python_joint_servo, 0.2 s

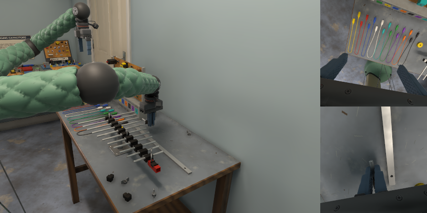R joints 100 2 -110 75 -75 73 -49, 827 213 53, 1 0 -100, -89 -46 0, 6. L joints 130 88 -97 123 109 -116 67, 491 536 368, 0 0 -100, 47 -88 0, 110. Torso joints 551. Camera 675 -833 577, 17 91 -38, 98 -17 3
right.servo_j([1.742, 0.038, -1.927, 1.302, -1.314, 1.276, -0.850])
right.gripper.move(0.006)
left.servo_j([2.262, 1.535, -1.694, 2.145, 1.910, -2.025, 1.169])
left.gripper.move(0.110)
torso.move(0.551)

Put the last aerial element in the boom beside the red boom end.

right.servo_j([1.776, 0.119, -1.924, 1.343, -1.290, 1.296, -0.932])
right.gripper.move(0.000)
left.servo_j([2.261, 1.536, -1.695, 2.145, 1.909, -2.024, 1.168])
